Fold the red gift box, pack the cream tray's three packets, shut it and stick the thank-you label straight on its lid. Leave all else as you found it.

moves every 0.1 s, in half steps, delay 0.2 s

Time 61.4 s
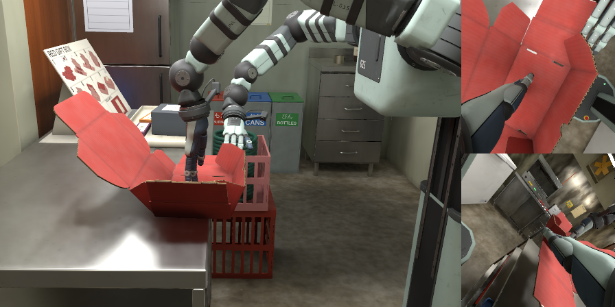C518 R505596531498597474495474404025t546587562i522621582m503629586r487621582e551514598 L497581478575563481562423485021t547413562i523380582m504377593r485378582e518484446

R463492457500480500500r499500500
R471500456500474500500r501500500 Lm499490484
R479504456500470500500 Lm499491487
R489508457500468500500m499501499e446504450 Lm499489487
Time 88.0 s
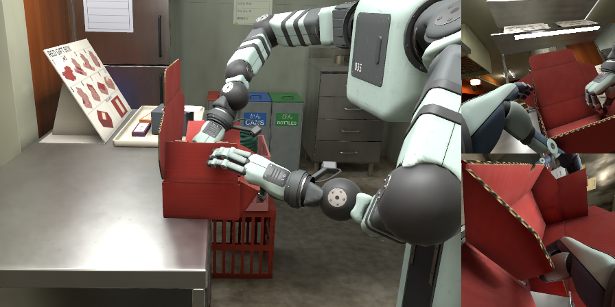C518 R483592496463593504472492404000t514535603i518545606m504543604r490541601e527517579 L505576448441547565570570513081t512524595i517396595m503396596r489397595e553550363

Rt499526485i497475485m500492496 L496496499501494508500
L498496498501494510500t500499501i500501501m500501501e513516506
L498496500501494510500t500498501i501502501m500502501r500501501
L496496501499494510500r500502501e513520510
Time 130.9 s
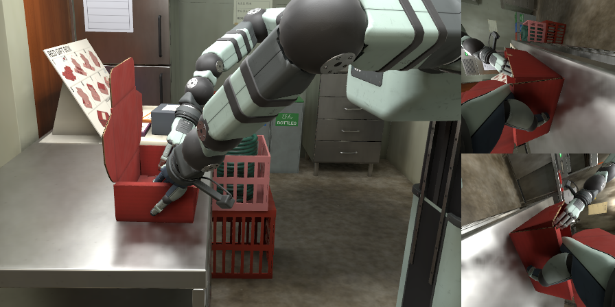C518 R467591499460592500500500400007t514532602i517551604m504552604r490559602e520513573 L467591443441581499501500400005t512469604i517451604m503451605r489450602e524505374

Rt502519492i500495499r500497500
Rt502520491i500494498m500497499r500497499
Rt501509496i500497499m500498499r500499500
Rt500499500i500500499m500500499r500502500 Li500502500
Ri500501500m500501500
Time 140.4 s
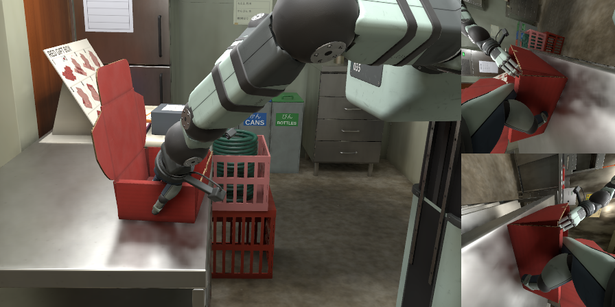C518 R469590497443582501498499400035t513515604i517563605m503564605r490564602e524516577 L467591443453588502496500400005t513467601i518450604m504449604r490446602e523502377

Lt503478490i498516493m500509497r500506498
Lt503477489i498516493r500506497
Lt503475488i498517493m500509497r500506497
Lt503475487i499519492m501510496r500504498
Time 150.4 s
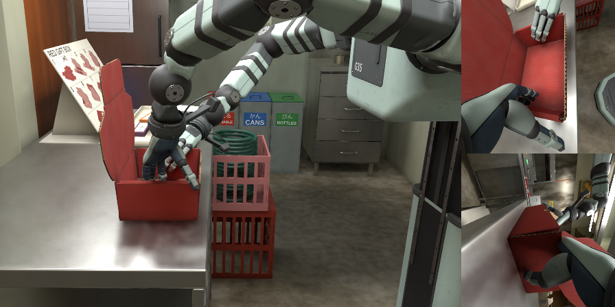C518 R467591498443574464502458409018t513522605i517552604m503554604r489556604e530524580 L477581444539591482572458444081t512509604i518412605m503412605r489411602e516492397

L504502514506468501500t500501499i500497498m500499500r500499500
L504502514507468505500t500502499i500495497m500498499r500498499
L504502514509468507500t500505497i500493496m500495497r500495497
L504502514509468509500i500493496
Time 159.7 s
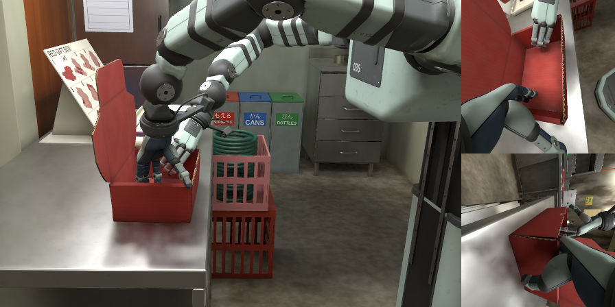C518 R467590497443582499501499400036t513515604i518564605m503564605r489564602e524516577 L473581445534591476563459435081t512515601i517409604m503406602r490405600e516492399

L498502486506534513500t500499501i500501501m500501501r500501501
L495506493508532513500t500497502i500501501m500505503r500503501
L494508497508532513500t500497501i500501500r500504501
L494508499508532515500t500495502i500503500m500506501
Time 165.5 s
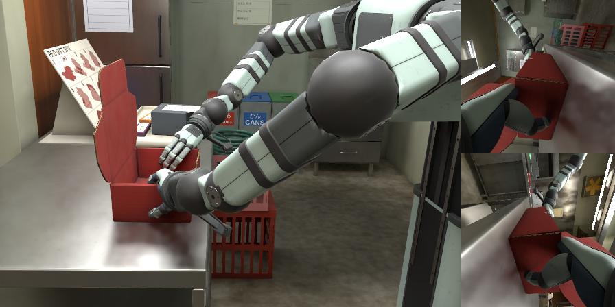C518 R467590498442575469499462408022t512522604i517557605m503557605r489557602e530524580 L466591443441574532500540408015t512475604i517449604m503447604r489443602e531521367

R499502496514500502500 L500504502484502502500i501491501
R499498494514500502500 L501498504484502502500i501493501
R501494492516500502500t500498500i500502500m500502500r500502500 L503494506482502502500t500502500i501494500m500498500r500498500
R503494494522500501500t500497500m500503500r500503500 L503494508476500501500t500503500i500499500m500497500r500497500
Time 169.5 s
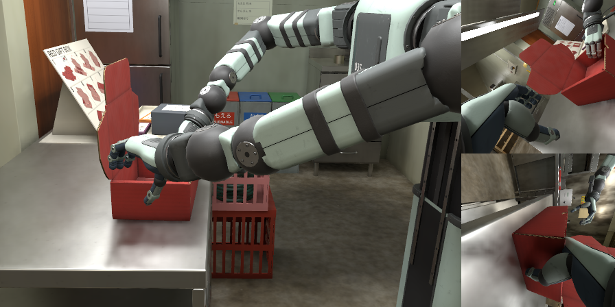C518 R467591498441581496499495400005t513528605i518545605m504546605r489546602e525518578 L464566415455582537560558444062t513498605i518424605m503423605r490423602e553510349

L434506537510470515500
L438506537510470515500
L463502525505482509500
L489500510503494504500
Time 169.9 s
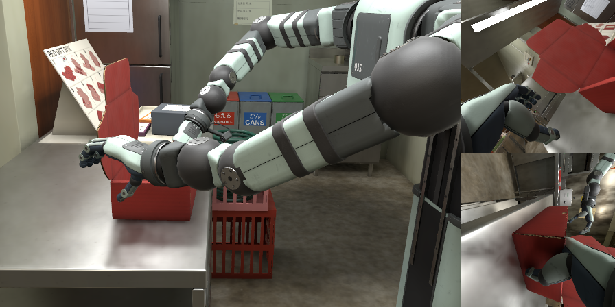C518 R467591498442581496500495400005t513528605i518545605m504545605r489546602e525518578 L451567420440573533564568464062t513498605i518424605m503423605r490423602e544516355

hold
hold
L500500502498500500500
L500500502
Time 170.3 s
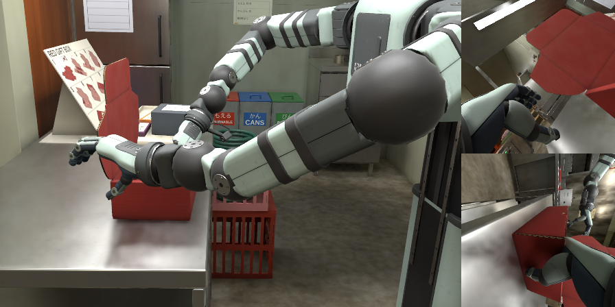C518 R467591498441581496500495400005t513528605i518545605m504546605r489546602e525518578 L447567422436571531564571470062t513498605i518424605m503423605r490423602e540520358

Rt502517494i499492496m500495497 L503498510
Ri499491496m500494497 L505496522e497508504
Rt503518493 L512498529
L526500527
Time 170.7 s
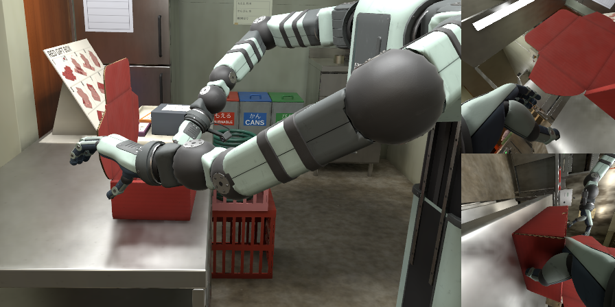C518 R467591498442581496500495400005t513528605i517545605m504545605r489546602e525518578 L448567423436571530564571469062t513498605i518424605m503423605r490423602e540520359

L535500522500502500500
L539500519
L539504523
L538504529i501501500
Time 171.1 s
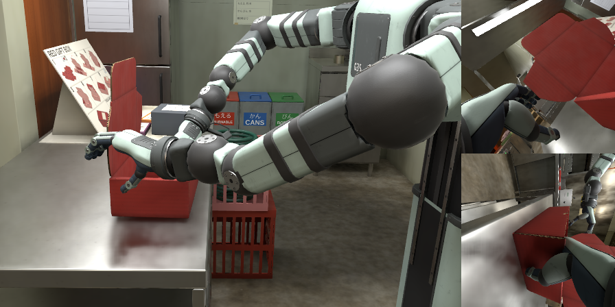C518 R466591499442581496500495400004t513528604i517545605m503545605r489546602e526518578 L453566428436571531563571469062t513498605i517423605m503423605r490423602e540521358

L533504534
L529504536i502502500
L522504541
L514504545
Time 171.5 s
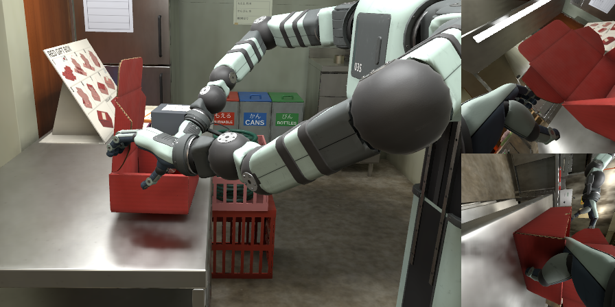C518 R466591499441581496500495400004t513528604i517545605m503545605r489545601e526518578 L461567435436571531563571469062t513498604i517423605m503423605r490423602e541522358

L508502545
L504502542
L501504538i501500501e481516523
Rt501518494r500500501 L497504535i501499501
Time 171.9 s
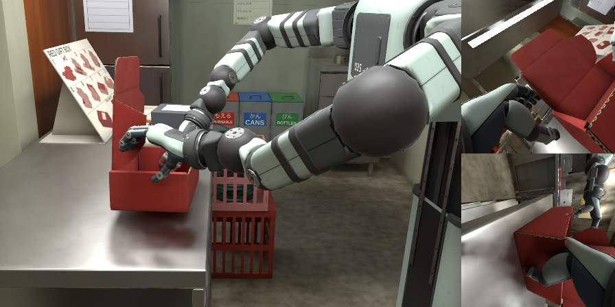C518 R466591499441581496500495400004t513528604i517545605m503545605r489545601e526518578 L463567442436571531563571469061t513498604i518425605m503423605r490423602e538524362

R504506499500500500500 L498500516
Ri500492497r500499500 L509498489
L514498466t505500500
Rm500496498r500498499 L510496454500500500500t503500500
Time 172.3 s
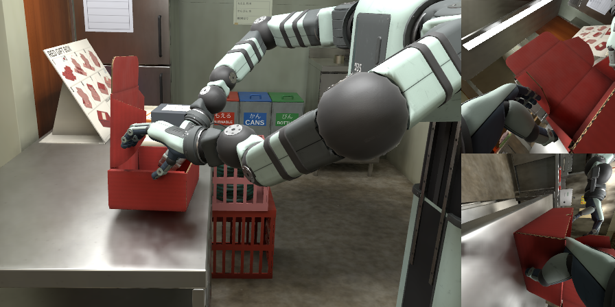C518 R466591499442581496499494400004t513527605i517545605m503544605r489545602e526518578 L462568447436571531563571468061t510498604i518424606m503423605r490423602e535526365

Rt501509497i500496498m500498499r500499500 L504494451t501500500i501499499
Rt500499500i500499500m500499500r500501500 L499494450
Ri500501500m501500500 L509490450495504495500t499500500
Rm500501500r500502500 L532484451492512487500i499500500
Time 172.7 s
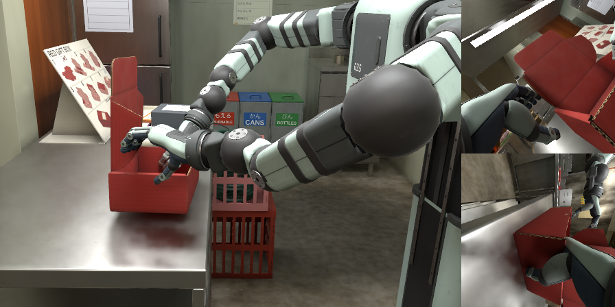C518 R466591499441581496499494400005t513527605i517545605m503545605r489545602e526518578 L464567437437571531564571469062t513498604i518424606m503423605r490423602e540523359

R502506502t500500499i500501500 L547482457487518480500
Ri500502500m500502500r500502500 L550482467483520476500e558452464
R504504501t500498500i500503500m500503500r500503500e498500498 L548480481481520476500e543456476
R504502499502500500500t500495500i500508500m500509500r500508500e498502498 L543482492481520476500
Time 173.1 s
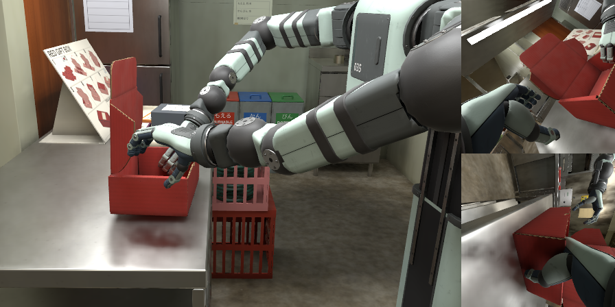C518 R466591498442581496499494400008t513525605i517546605m503546605r489547602e526518578 L471564427448579531567561457062t513498604i518423605m503423605r490423602e550514351

R506498497504500499500t500491500i500511500m500512500r500508500 L540484501479520477500
R506496497504500499500t500490500i500513500m500513500r500512500 L539484505479520477500
R506494497504502499500t500493500i500510500m500510500r500510500 L541484507477520479500
R505490495504502499500t500498500r500508500 L541484507477518479500
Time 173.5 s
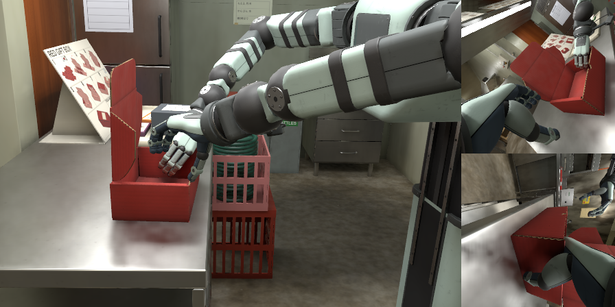C518 R467591498443582498499497400027t512517604i517557605m503557605r489556602e525518577 L482560426469592524568539438062t513498604i518424605m503423605r490423602e557503348

R503474496503500494500 L539484507479518477500
R500450498501498478500 L539484507479518477500
R498432500500500468500 L539484507477520479500
R498426500501500466500i501501500 L539484507477520479500
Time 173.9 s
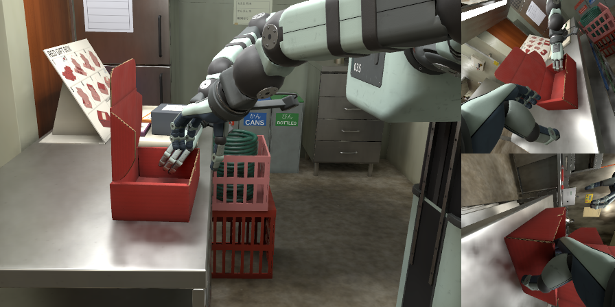C518 R468587497446584500499499400035t512515604i517563605m503563605r489563602e524516577 L490558427485598513564519425062t513498604i518424605m503423605r490423602e555496350

R501424506501502466500t500497500i501504500m500503500r500503500 L531488504483514482500
R506422515500506468500t500494500i500507500m500507500r500507500 L516494502493506491500
R516422530499510474500t500490500i500510500m500510500r500510500e513472510
R527426549498514484500t500489500i500510500m500511500r500511500 L502498500
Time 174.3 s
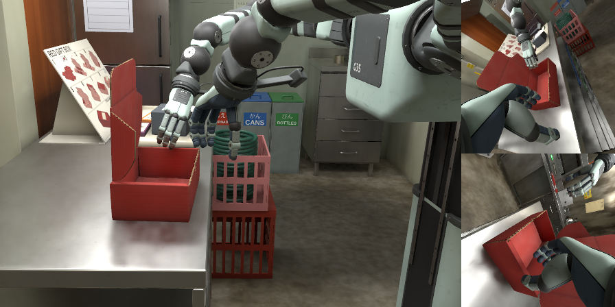C518 R468572498469595500497500400038t512514604i518565605m503565605r489565602e521505575 L497555427500600500556500417062t513498604i518424605m503423605r490423602e551487354

R535430562499518490500
R535430566499520492500m500504500
R527446549499516494500
R513476522
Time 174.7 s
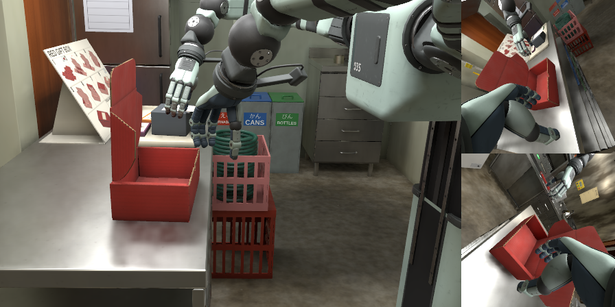C518 R474556510481598502486499401060t512503605i518575605m503576605r489576602e529500581 L497555427500600500555500417062t513498604i518424605m503423605r490423602e551486355

hold
hold
R502500498
B501497499
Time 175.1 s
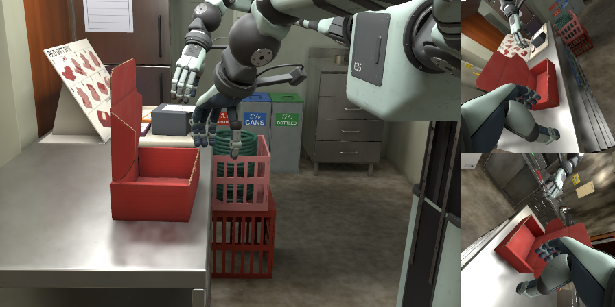C518 R476551514483598503481499402062t512502604i518576605m503576605r489577602e535499584 L497555427500600500555500417062t513498604i518424605m503423605r490423602e551486355

B503487496
B505473491
L499500510498500500500 B507460486
B508451483
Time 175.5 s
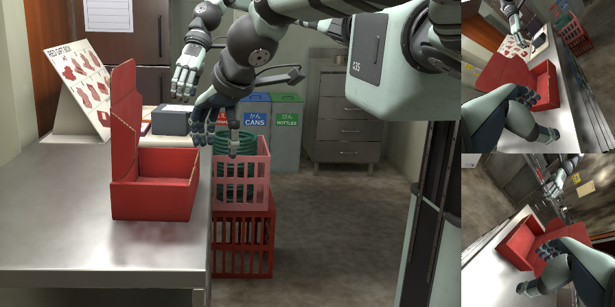C518 R476550519482598504479500402062t512502604i518576605m503576605r489577602e534499591 L495555432500600501554501416062t513498604i518424605m503423605r490423602e547486361

B509446482
B509445482
L505498493 B508450483
B507459486
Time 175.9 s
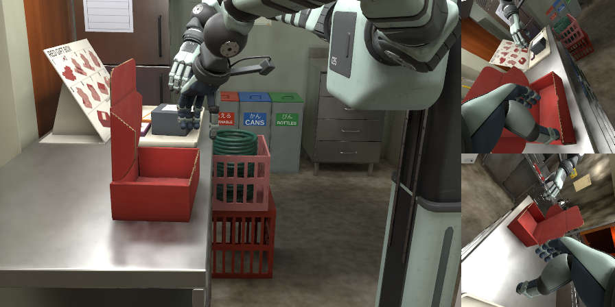C518 R472552547483599503475499403062t512502604i518576605m503576605r489577602e535499609 L487555459500600499550499414062t513498604i518424605m503423605r490423602e538486379

B506470490
B503483494
hold
hold
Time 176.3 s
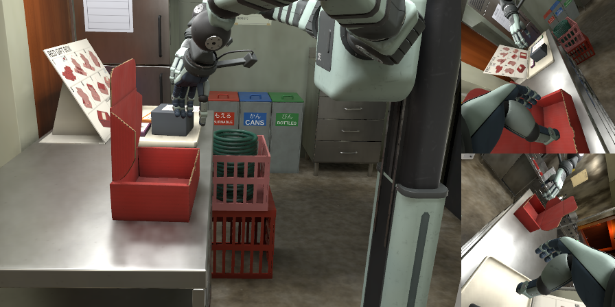C518 R470551567483598504471499404062t512502604i518576605m503576605r489577602e535499629 L482555479500600499547499412062t513498604i518424605m503423605r490423602e529486399

hold
hold
hold
hold
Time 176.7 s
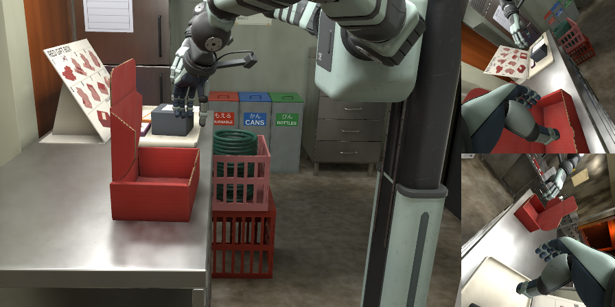C518 R470551566483598505471499404062t512502604i518576605m503576605r489577602e535499631 L483555478499600500547500412062t513498604i518424605m503423605r490423602e529486401

hold
hold
hold
hold
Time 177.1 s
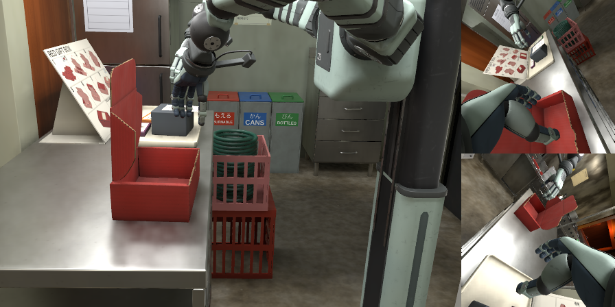C518 R470551567483598504471499404062t512502604i518576605m503576605r489577602e535499631 L482555479500600499547500412062t513498604i518424605m503423605r490423602e528486401

R489504523500516500500t500497500i500504500m500503500r500503500
R477510549500530500500t500494500i500507500m500506500r500506500
R473512558500534500500i500506500
R472510556500536500500
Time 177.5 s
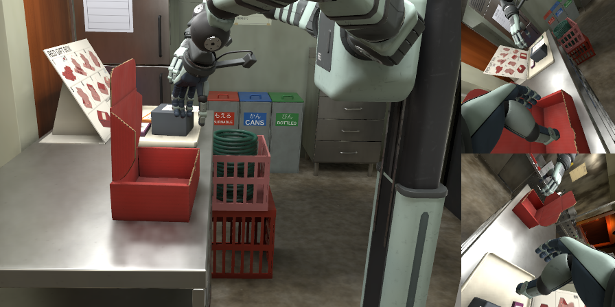C518 R468552570483598506463499407065t512500605i518578605m503578605r489579602e536499631 L482555479499600500547500412062t513498604i518424605m503423605r490423602e528486401

R474510554500536500500
R474510554500536500500
R472510556502536500500
R472510556502536500500
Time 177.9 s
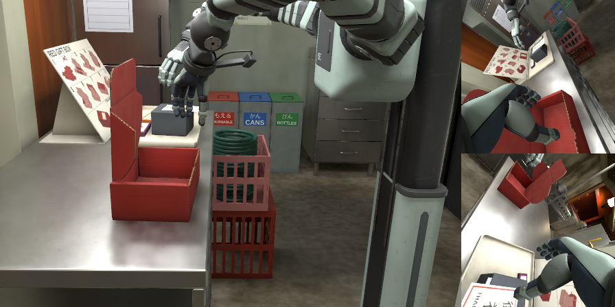C518 R462555583486599509440499420074t512496604i518583605m503582605r489583602e539501633 L482555479499600500547500412062t513498604i518424605m503423605r490423602e528486401

R472510554500536502500
R472510554500536502500
R472510556502534500500
R472510554502534500500
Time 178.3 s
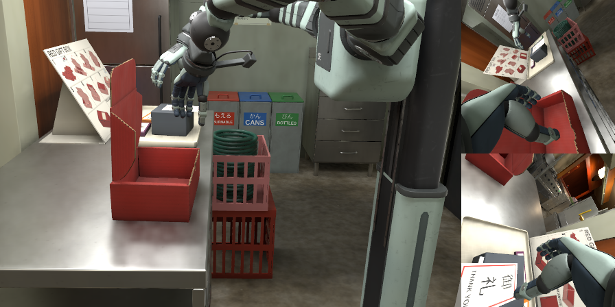C518 R455557596489599513421499439074t512496604i518583605m503582605r489583602e540502633 L482555479500600500547500412062t513498604i518424605m503423605r490423602e528486401

R472510554500536500500
R472510554500536502500
R472510556500536502500
R474510555500536500500
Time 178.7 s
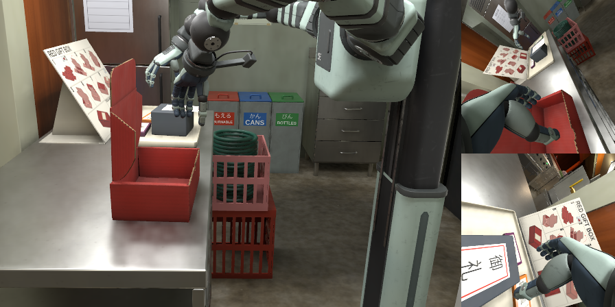C518 R449560608494599516407500462074t512496604i518583605m503582605r489583602e538502633 L482555479500600499547500412062t513498604i518424605m503423605r490423602e528486401

R474508554502536500500e474504488
R472510554502536500500e470504485
R472512556502534500500e469502483
R472516554500534502500e465506482
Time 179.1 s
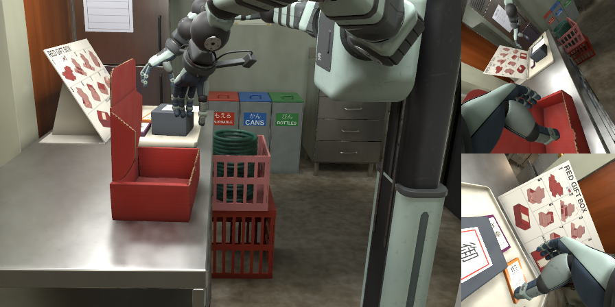C518 R442562620498599517401500489074t512496604i518583605m503582605r489583602e534502631 L482555479499600499547500412062t513498604i518424605m503423605r490423602e528486401

R475536549500532502500
R481554540502526500500
R490570525502516500500
R496572509500506502500
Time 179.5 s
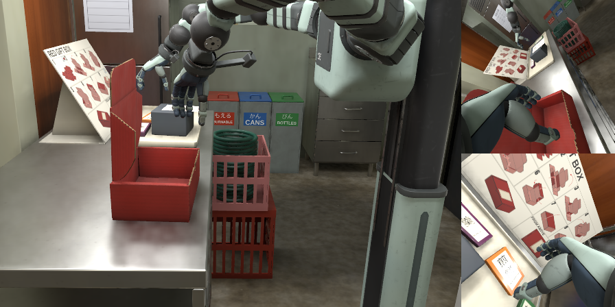C518 R436569632503599517401500513074t512496604i518583605m503582605r489583602e527503627 L482555479499600499547500412062t513498604i518424605m503423605r490423602e528486401

R502546501
hold
R503498497
hold
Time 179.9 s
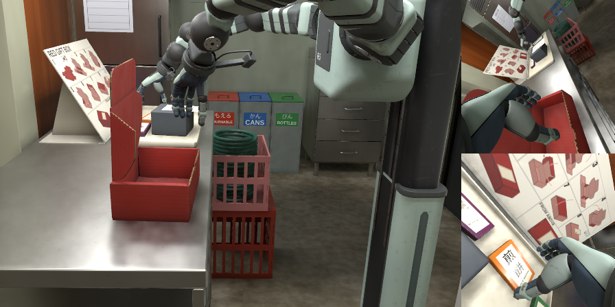C518 R435581634503598517402500518074t512496604i518583605m503582605r489583602e523508625 L482555479500600499547500412062t513498604i518424605m503423605r490423602e528486401

R501500498
R502520500
R504538501
R504540501
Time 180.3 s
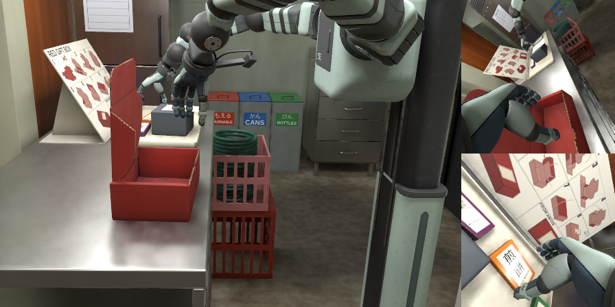C518 R435582634503598517402500518074t512496604i518583605m503582605r489583602e523508625 L482555479499600500547500412062t513498604i518424605m503423605r490423602e528486401

R504532501500502500500
R504526499
R502524500
R501514498
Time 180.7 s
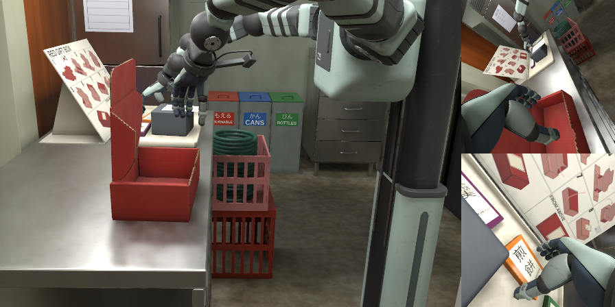C518 R436591635504599517402500519074t512496604i518583605m503582605r489583602e522512624 L482555479500600499547500412062t513498604i518424605m503423605r490423602e528486401

hold
hold
Rt500502500i500498500m500498500r500498500
Rt500505500i500494500m500494500r500494500
Rt500508500i500491500m500491500r500491500
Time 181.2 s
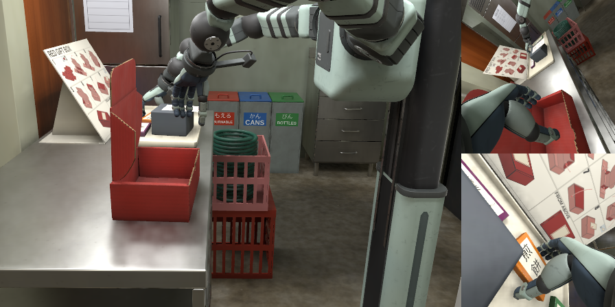C518 R436593634503599517402500519074t512496604i518583605m503582605r489583602e521513623 L482555479500600499547500412062t513498604i518424605m503423605r490423602e528486401

Rt500510500i500489500m500489500r500489500
Rt500511500i500489500m500489500r500489500
Rt500504500i500495500m500495500r500495500
Rt500504500i500499500m500501500r500499500
